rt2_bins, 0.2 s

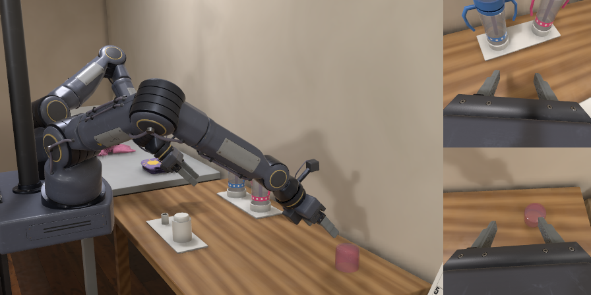R 587 -485 104, 69 5 -72, 6 -100 0, 80. L 496 85 91, 63 -32 -71, -45 -89 0, 66. Base. Camera -165 -1463 595, 43 87 -23, 89 -45 -2

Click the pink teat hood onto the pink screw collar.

0 133 104 117 128 119 121 70 128 128 128 128 128 128 102 128 128 128
